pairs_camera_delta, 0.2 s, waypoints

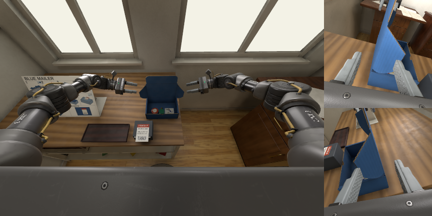R 181 -137 741, -93 14 33, 8 -83 56, 57. L -185 -136 744, 96 10 25, 6 82 -57, 57. Base. Head 0 56. Camera 1519, 0 -56 -83

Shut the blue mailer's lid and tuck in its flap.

R: position x=-20 y=-8 z=+6 rotation rx=-0.1 ry=-1.4 rz=-1.2 | L: position x=+20 y=+0 z=+0 rotation rx=+0.0 ry=+1.7 rz=+0.7 | base forward=+0 left=+0 turn_left=+0.0 | head pan=-0.5 tilt=-0.1
